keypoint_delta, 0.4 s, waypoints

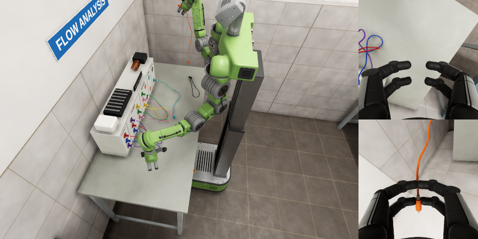R 23 700 1675, -36 61 70, -50 51 -70, 0, tips 19 -6 130, 18 4 131, -18 11 129, -18 -11 129. L -153 1090 553, 0 100 0, 23 0 -97, 26, tips 18 21 131, 18 -21 130, -18 -21 131, -18 21 131. Base. Camera 1284, 0 78 63, 100 0 0

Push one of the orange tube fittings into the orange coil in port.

R500499499501499501500499501t499526474i500463458m500463464r500536465 L500500499499501505501501496t500500500i500500500m500500500r500500500 B500500500
